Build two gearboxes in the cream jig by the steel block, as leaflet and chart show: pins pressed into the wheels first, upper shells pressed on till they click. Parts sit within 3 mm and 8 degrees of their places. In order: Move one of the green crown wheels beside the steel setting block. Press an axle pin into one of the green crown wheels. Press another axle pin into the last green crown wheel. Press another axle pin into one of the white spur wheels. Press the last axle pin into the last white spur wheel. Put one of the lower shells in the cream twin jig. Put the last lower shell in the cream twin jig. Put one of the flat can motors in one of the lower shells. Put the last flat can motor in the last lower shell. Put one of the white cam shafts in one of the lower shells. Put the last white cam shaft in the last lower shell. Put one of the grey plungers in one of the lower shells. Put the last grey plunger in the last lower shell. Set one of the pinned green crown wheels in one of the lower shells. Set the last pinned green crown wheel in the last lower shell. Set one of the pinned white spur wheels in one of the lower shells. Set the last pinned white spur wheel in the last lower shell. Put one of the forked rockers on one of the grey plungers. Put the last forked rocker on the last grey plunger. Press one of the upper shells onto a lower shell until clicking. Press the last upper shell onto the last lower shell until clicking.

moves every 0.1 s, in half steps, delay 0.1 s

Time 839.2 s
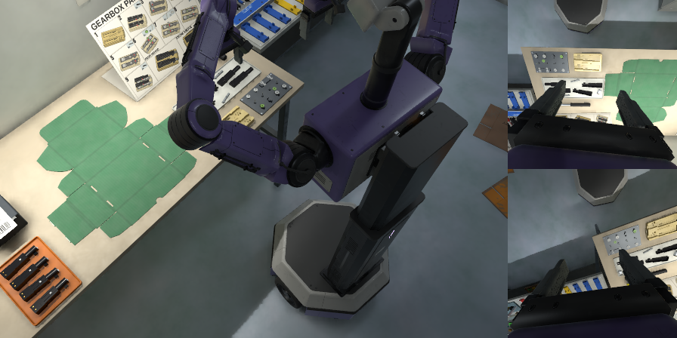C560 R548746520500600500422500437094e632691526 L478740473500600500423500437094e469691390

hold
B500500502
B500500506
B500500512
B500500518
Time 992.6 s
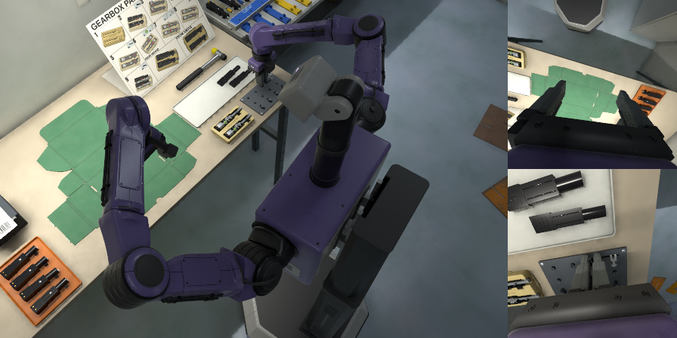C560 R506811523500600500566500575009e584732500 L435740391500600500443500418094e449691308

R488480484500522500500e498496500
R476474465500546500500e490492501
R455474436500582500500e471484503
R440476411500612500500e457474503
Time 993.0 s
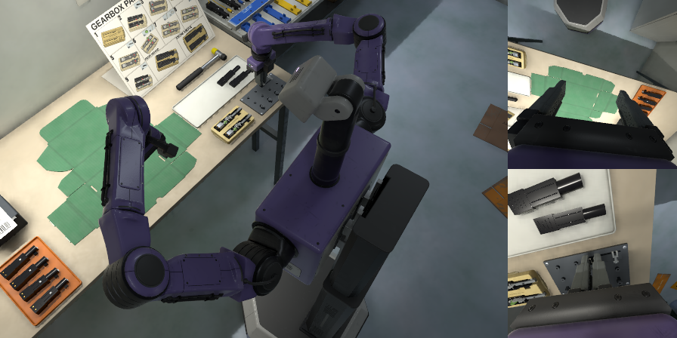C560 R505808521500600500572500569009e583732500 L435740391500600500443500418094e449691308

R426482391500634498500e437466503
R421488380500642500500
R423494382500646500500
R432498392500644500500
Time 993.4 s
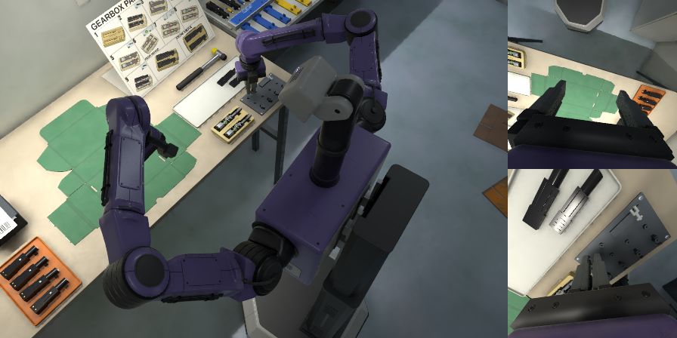C560 R495805507500600500599500514009e575727501 L435740391500600500443500418094e449691308

R446502411500628500500
R459504433500602500500e443472489
R475508459498566500500e461484491
R486510478498536500500e478494496
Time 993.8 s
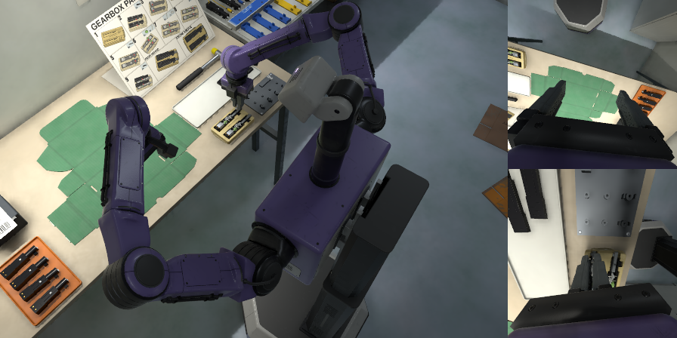C560 R486805492500600500585500447009e563720499 L435740391500600500443500418094e449691308

Re492500499
hold
hold
hold
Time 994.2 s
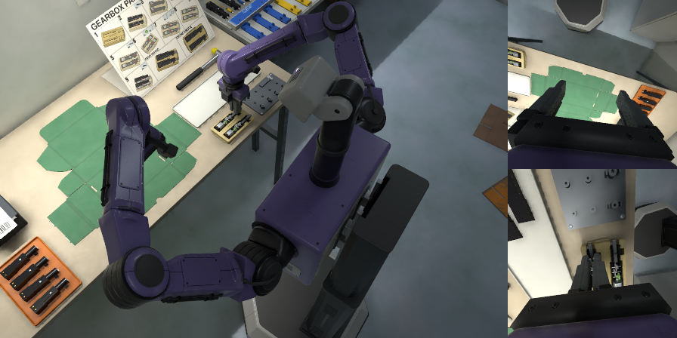C560 R484806489501600500575499434009e561720498 L435740391500600500443500418094e449691308

hold
R500502500
R500504500
R502506500
R502508500502500502500
R500510500
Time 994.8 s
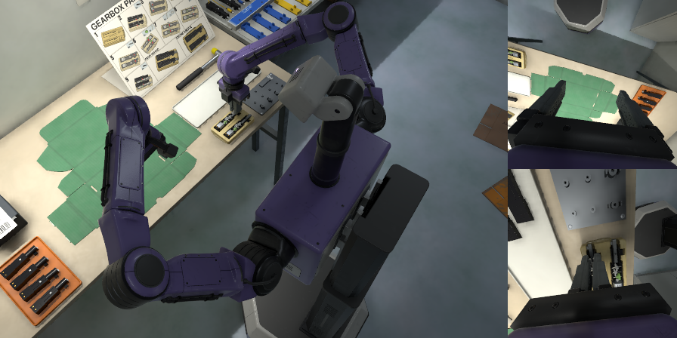C560 R484807489501600500575499434009e561720498 L435740391500600500443500418094e449691308

R500512500
R500510500500500500500
hold
hold
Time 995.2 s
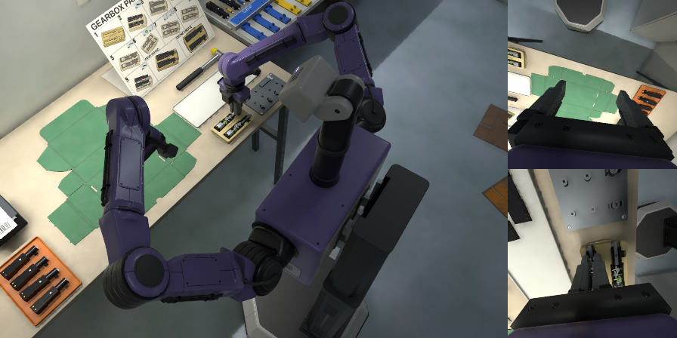C560 R484809489500600500575500434009e561720499 L435740391500600500443500418094e449691308

hold
hold
R500500500500500500507
hold
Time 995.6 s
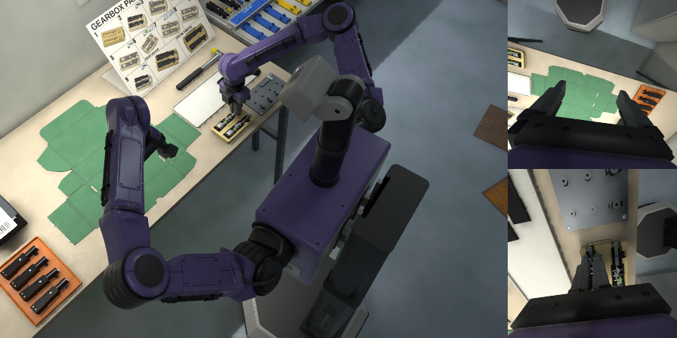C560 R484809489500600500575500434010e560721499 L435740391500600500443500418094e449691308

hold
hold
hold
hold
R500492500
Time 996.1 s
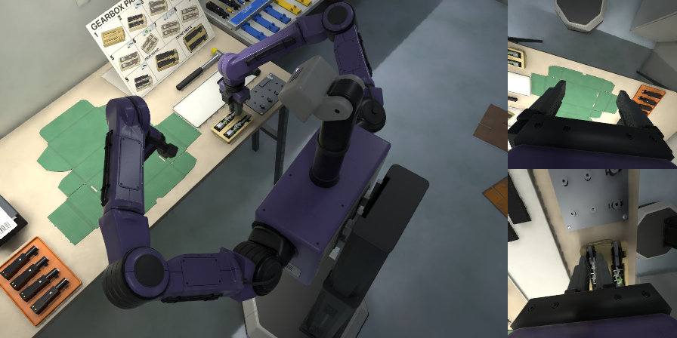C560 R484809489500600500575500434016e560721499 L435740391500600500443500418094e449691308

R504484502500496500500
R516476520500478500500
R533474544500454500500
R560478577500418500500
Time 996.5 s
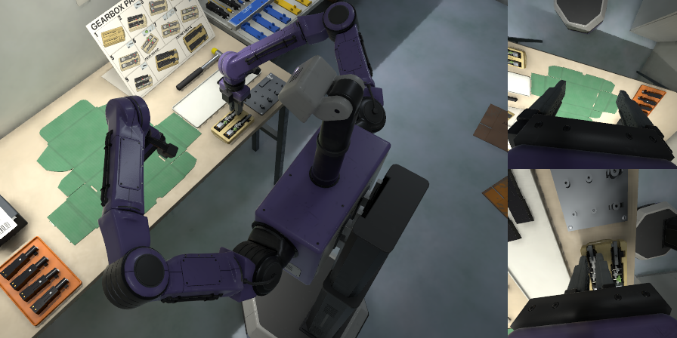C560 R484807490500600500577500436016e562720499 L435740391500600500443500418094e449691308

R582484606500388500500e602542510
R598492626500368500500e614552505
R605498635500358500500e611556499
R606504633500354498500
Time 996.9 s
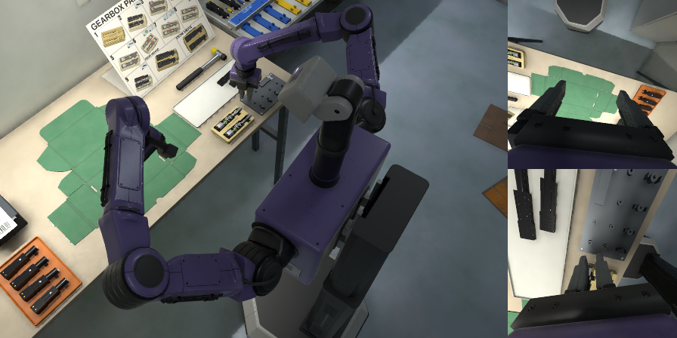C560 R495804503499600500598501481016e575725500 L435740391500600500443500418094e449691308

R599508624502356498500
R581510602502374498500
R562512576502398500500
R537510547500434500500
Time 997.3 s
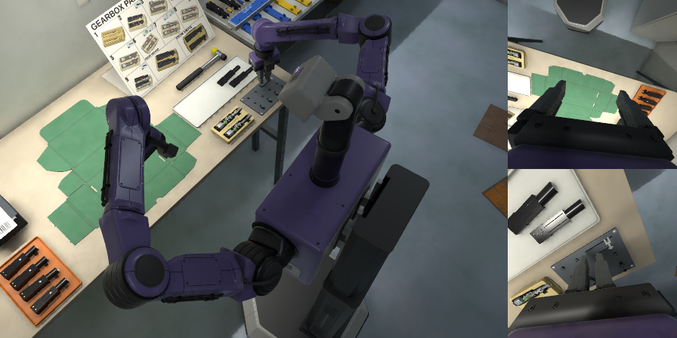C560 R510805523500600500585500553016e588732499 L435740391500600500443500418094e449691308

R519506524500464500500
hold
hold
hold
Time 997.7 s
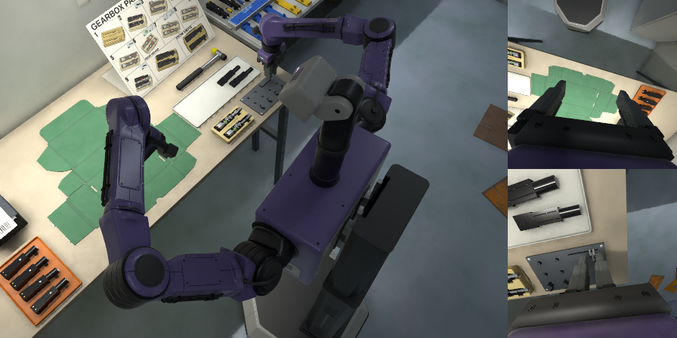C560 R514806529500600499566501575016e591733499 L435740391500600500443500418094e449691308

hold
R493510505
R487520511
R487524511502498500500
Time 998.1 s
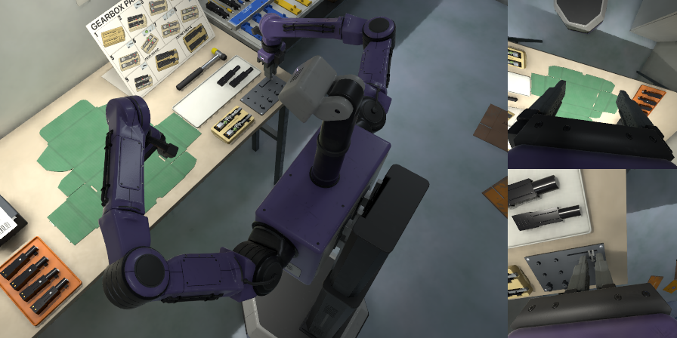C560 R514807529500600500566500575016e590733499 L435740391500600500443500418094e449691308

R491520507
R496514504
R500510500500500500500
R500506500
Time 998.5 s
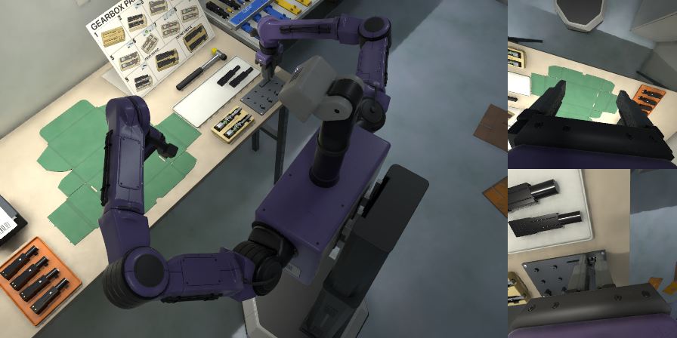C560 R513810530500600500565500576016e588733499 L435740391500600500443500418094e449691308

hold
hold
hold
R500500500500500500497
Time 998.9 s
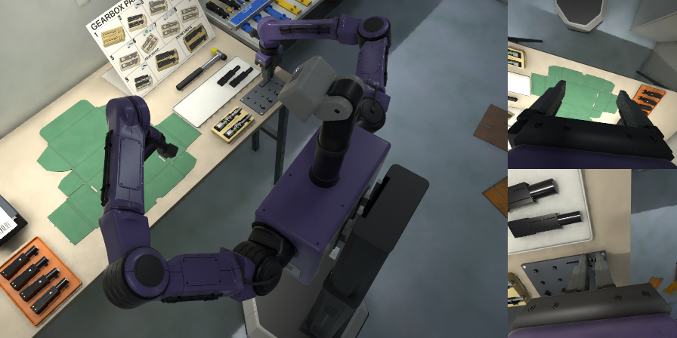C560 R513811530500600500566500575016e587733499 L435740391500600500443500418094e449691308

hold
R500500500500500500497
hold
R500500500500500500497
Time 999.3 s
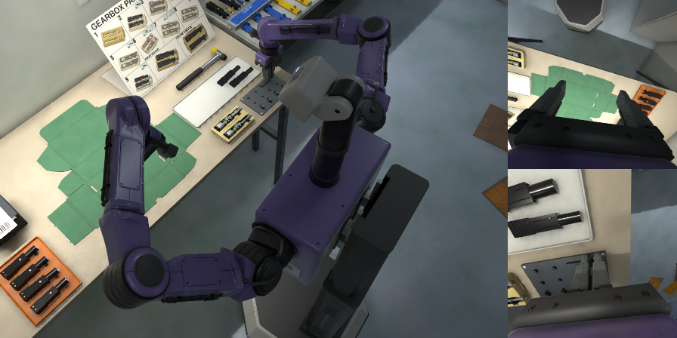C560 R512811530500600500566500575010e587733500 L435740391500600500443500418094e449691308

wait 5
R500494500
R498488496500504500500
R489478475500522500500
R478474447500546500500
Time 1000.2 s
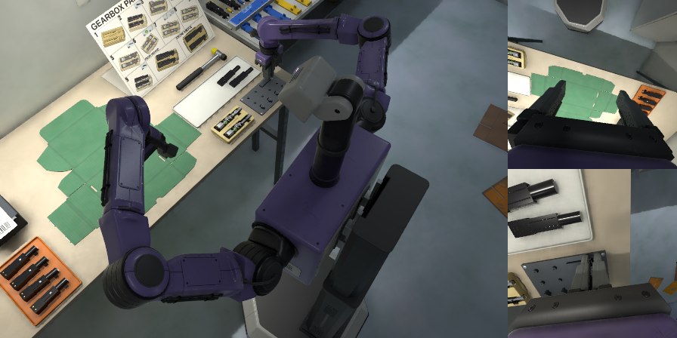C560 R512810530500600500566500575009e587733499 L435740391500600500443500418094e449691308

R460474407500582500500
R446478375500612500500e482480502
R435482348500632500500e459476505
R430488335500644500500
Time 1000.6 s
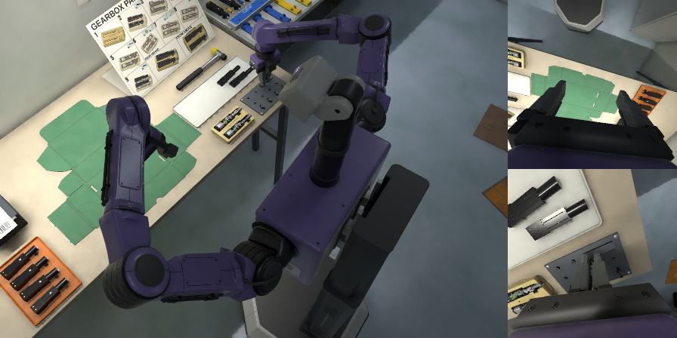C560 R508806519500600500587500549009e587731499 L435740391500600500443500418094e449691308

R432492335500648500500
R437498346498646500500
R451502370498626500500
R463506401498602500500e434466494
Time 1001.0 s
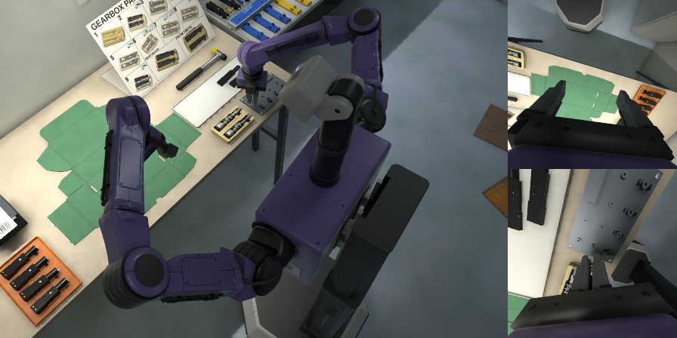C560 R497805495500600501597500475009e577725500 L435740391500600500443500418094e449691308

R477510437498566500500
R488510466
hold
R498504496
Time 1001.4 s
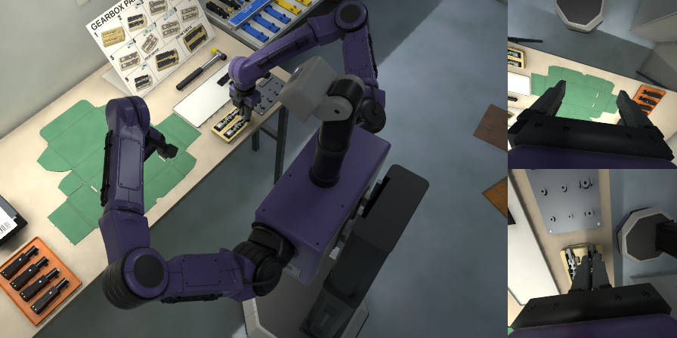C560 R492806482501600500577500436009e568720499 L435740391500600500443500418094e449691308

hold
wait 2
R500502500
R500504500500502500500
R500506500
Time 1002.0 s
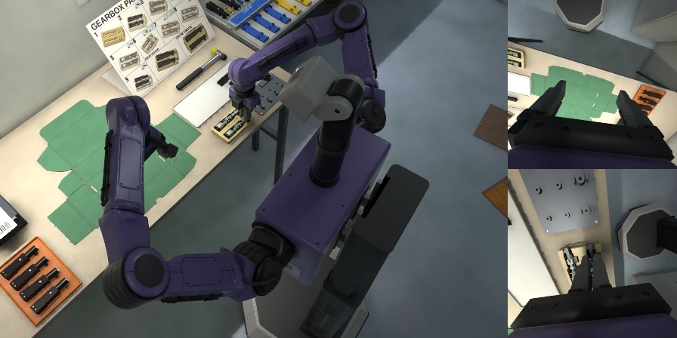C560 R492806482500600500576500435009e568720499 L435740391500600500443500418094e449691308

R500508500
R500512500
R500514500
hold
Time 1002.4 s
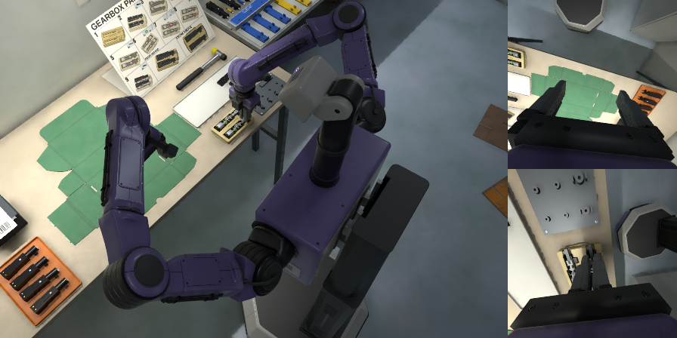C560 R492808482500600500575500434009e568721499 L435740391500600500443500418094e449691308

hold
hold
hold
R500500500500500500506
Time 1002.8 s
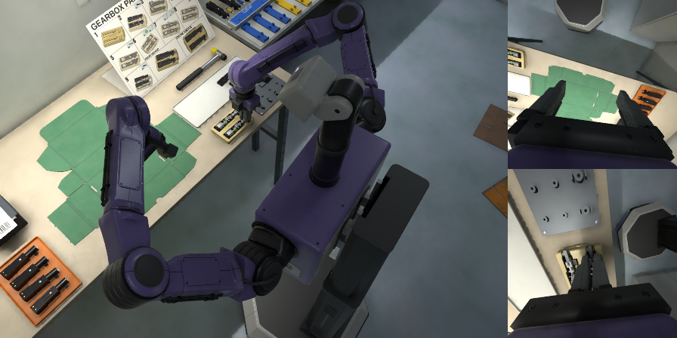C560 R492809482500600500575500434009e567721499 L435740391500600500443500418094e449691308

hold
hold
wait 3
R500492500
R500484504
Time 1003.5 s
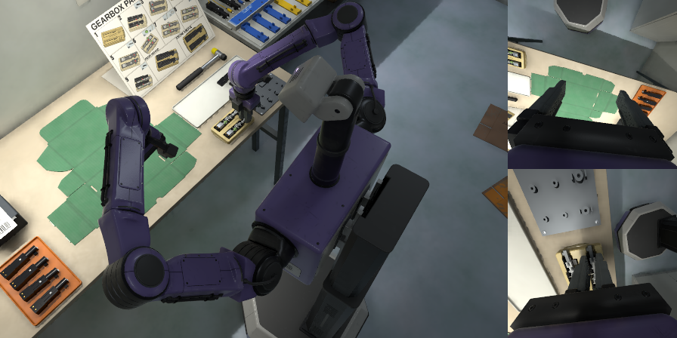C560 R492809482500600500575500434015e567721499 L435740391500600500443500418094e449691308

R499478526
R498476556500500500515
R495482598
R493488634
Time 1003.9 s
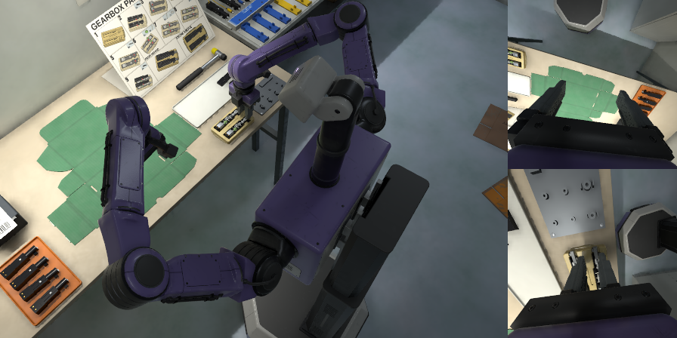C560 R492806486500600500575500434030e569721499 L435740391500600500443500418094e449691308

R490498660e504520504
R491504670e491526505
R491510668e475528505
R492514656e465528504
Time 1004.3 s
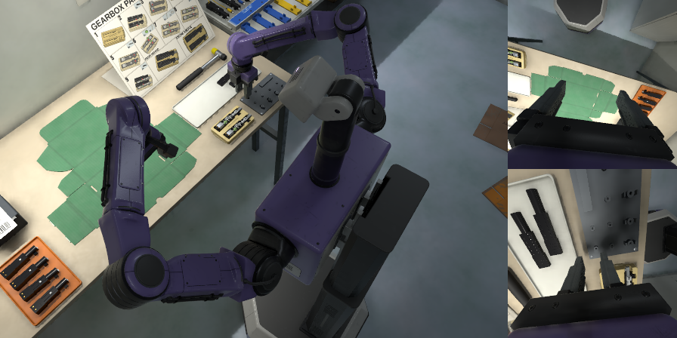C560 R490805510500600499575499434030e569723500 L435740391500600500443500418094e449691308

R493516628
R497516596
R497512560
hold
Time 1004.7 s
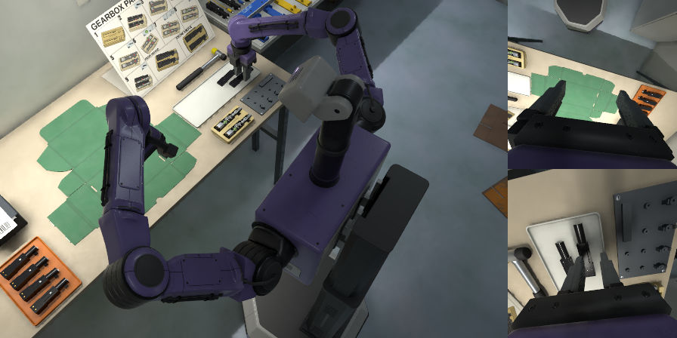C560 R489808529501600499575499434030e564727500 L435740391500600500443500418094e449691308

hold
hold
hold
hold
R496512498
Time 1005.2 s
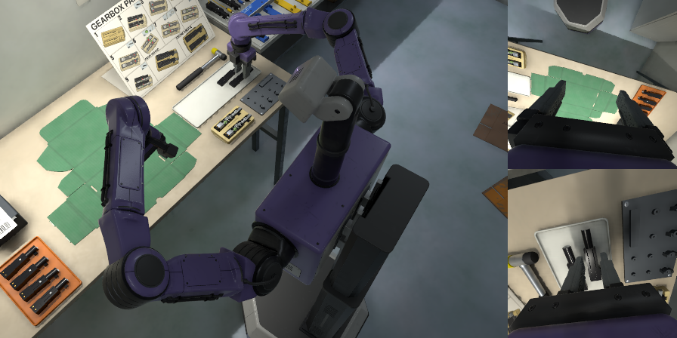C560 R489808532500600500575500434030e562728500 L435740391500600500443500418094e449691308

R494520497
R494524497
R496520500
R498514500
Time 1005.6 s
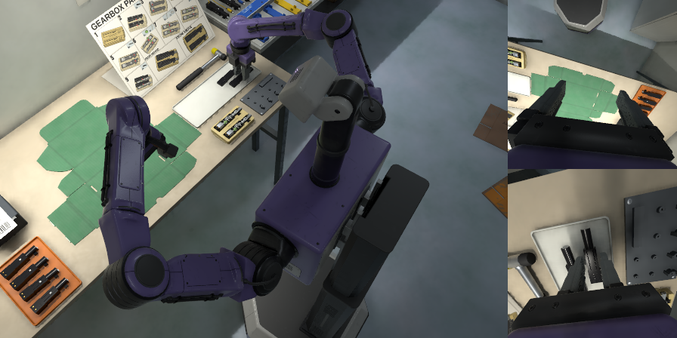C560 R488811531501600500575499434030e561728500 L435740391500600500443500418094e449691308

R500510500
R500506500
hold
hold
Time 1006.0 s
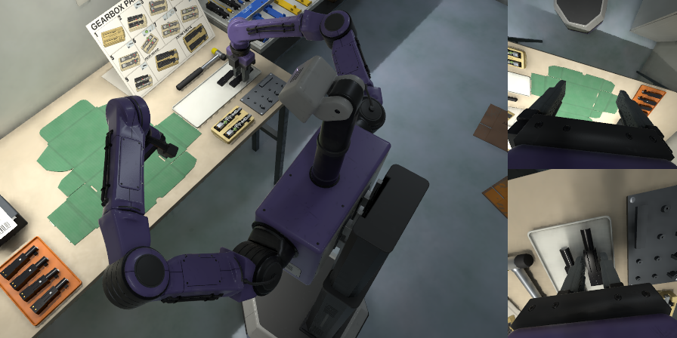C560 R488813531500600500575500434030e561729500 L435740391500600500443500418094e449691308

hold
R500500500500500502470
hold
hold
hold
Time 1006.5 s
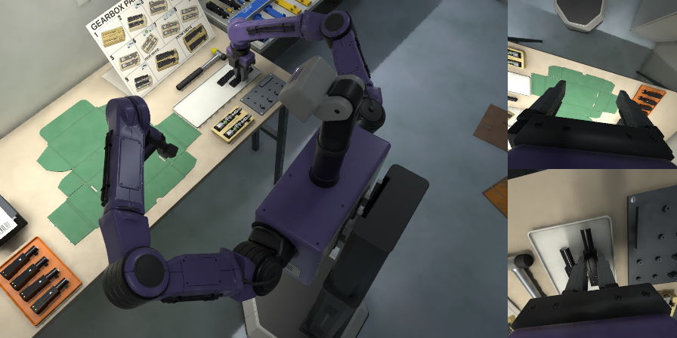C560 R488813531500600500575500434021e561729500 L435740391500600500443500418094e449691308

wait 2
R500494500
R498488496
R495478473
R488470444
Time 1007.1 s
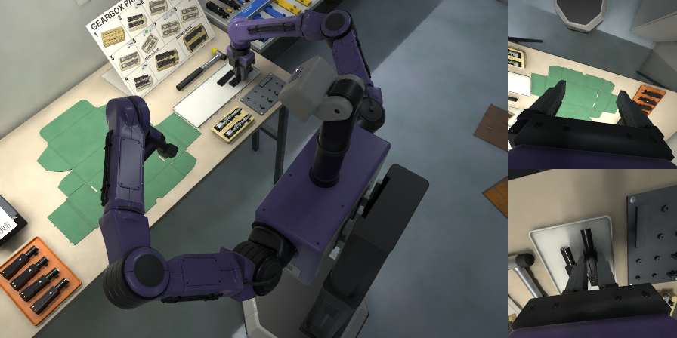C560 R488812531500600500575500434021e561729500 L435740391500600500443500418094e449691308

R477466403
R469468366e503468494
R464474339e489468493
R462478326e475468489
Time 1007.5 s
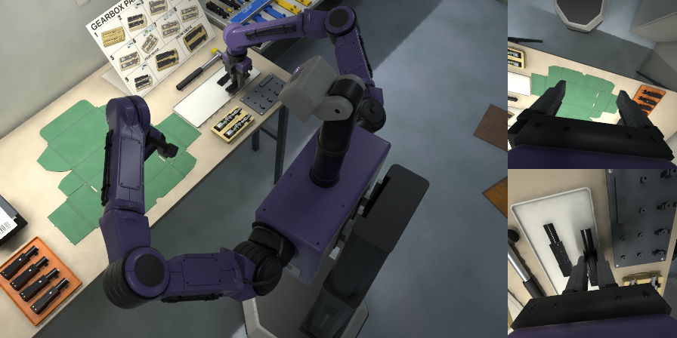C560 R485807517499600500575501434021e562725500 L435740391500600500443500418094e449691308

R463482331e461466486
R466488341e453472485
R473494368e455478485
R477500399e459484487
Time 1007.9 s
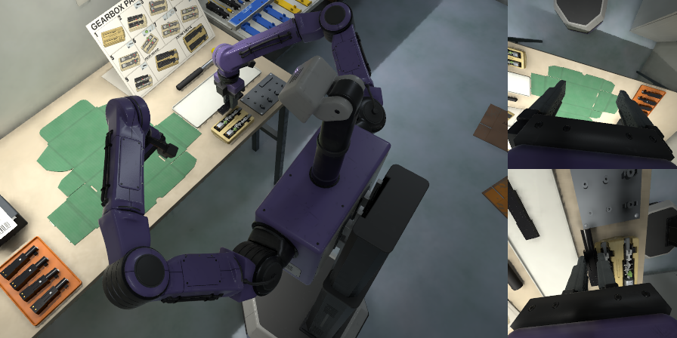C560 R479804491500600500575501434021e558720498 L435740391500600500443500418094e449691308

R487506436e471492491
R492508467e482500496
R497508488500500500500
hold
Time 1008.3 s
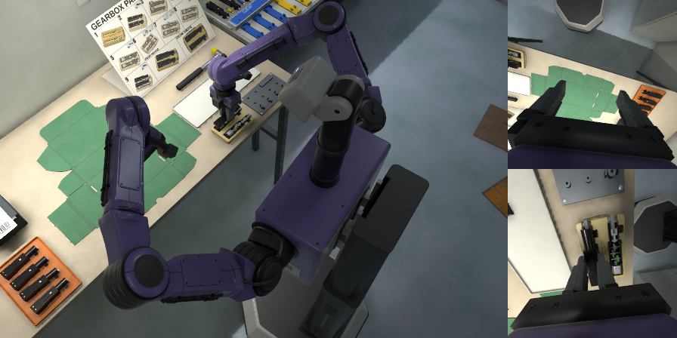C560 R477805481500600500575500434021e553718496 L435740391500600500443500418094e449691308

hold
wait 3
R500502500
R500508500
R500512500
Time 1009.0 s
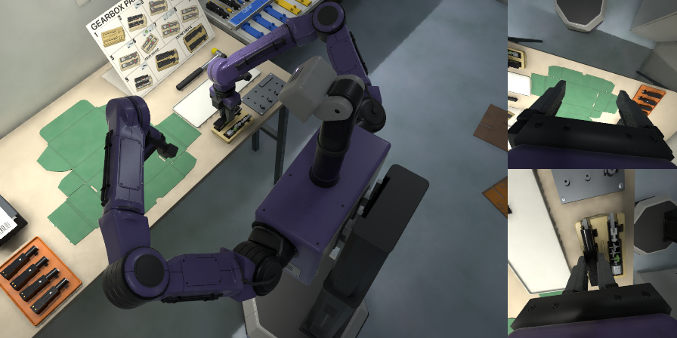C560 R477805481500600500575500434021e553718496 L435740391500600500443500418094e449691308

R500514500
R502516500
R502516500
R502516500
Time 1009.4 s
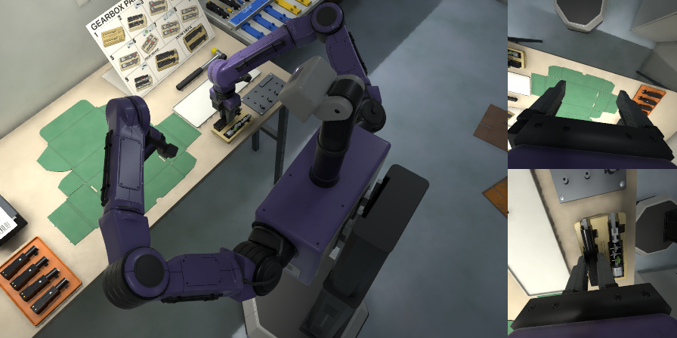C560 R477807481500600500575500434021e552719496 L435740391500600500443500418094e449691308

R500516500
R500520500
R500526500
R500528500
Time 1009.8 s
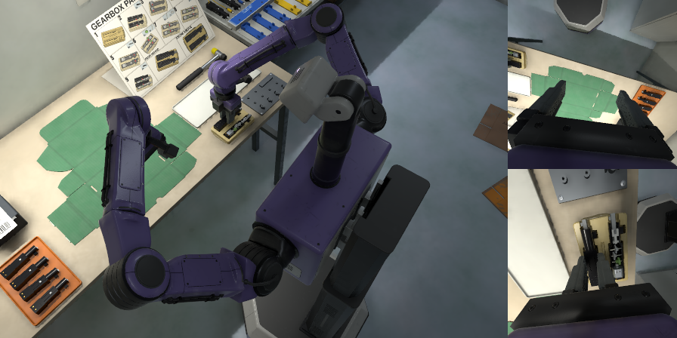C560 R477808481499600501575501434021e552719496 L435740390500600500443500418094e449691308

hold
hold
hold
R502512500
R502502500
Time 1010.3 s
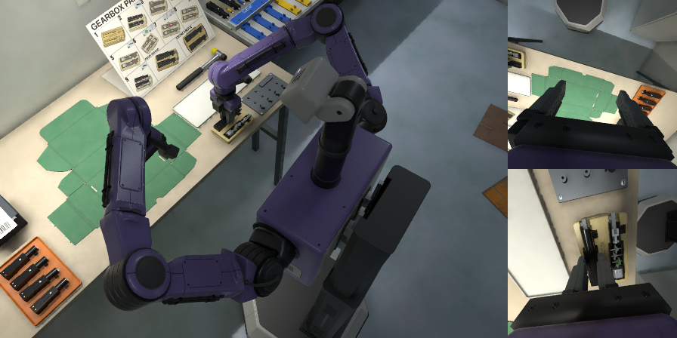C560 R477809481499600501575501434021e551719496 L436740390500600500443500418094e449691308

R502500500
R502500500498500498510
R502500500500500500509
hold
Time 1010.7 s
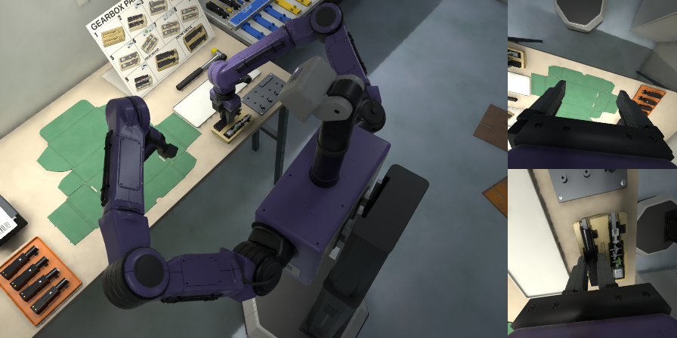C560 R477809481500600500575500434031e552719496 L435740391500600500443500418094e449691308

hold
R500498500500500500500
hold
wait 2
R500492500
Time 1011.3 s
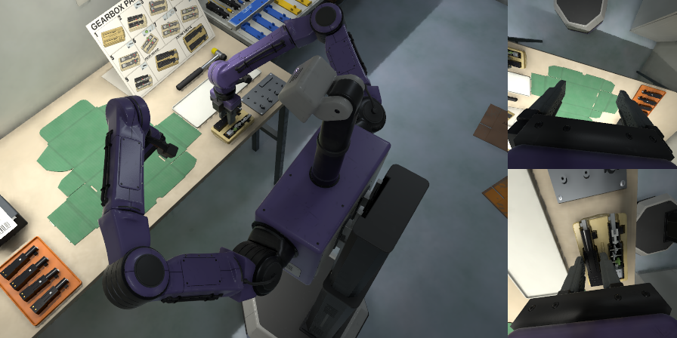C560 R477808481500600500575500434030e552719496 L435740391500600500443500418094e449691308

R500484504
R499474526
R500470556500498500500e521504506
R500474603500496500500e527516511
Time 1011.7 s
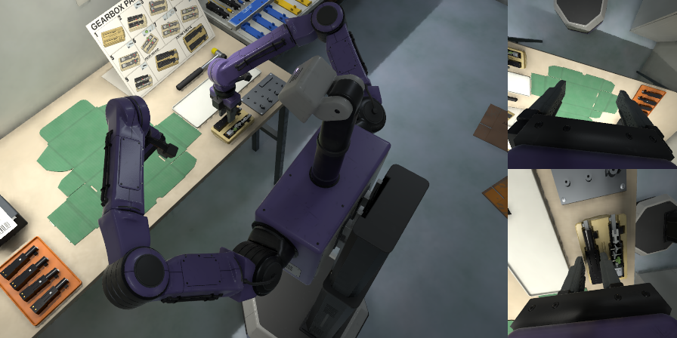C560 R477806482500600500575500434030e552718496 L435740391500600500443500418094e449691308

R502486641e525526513
R503500669500496500500e513532512
R503510682500494500500e499536508
R506516680e485542506
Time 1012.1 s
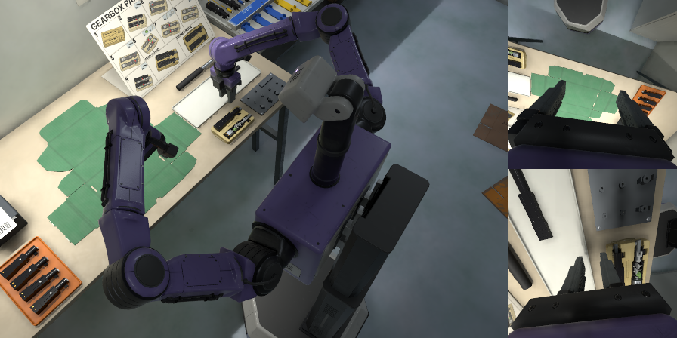C560 R477804503500600500576500436030e556721498 L435740391500600500443500418094e449691308

R505520668502494500500
R504522637
R502522603502496500500
R501516563
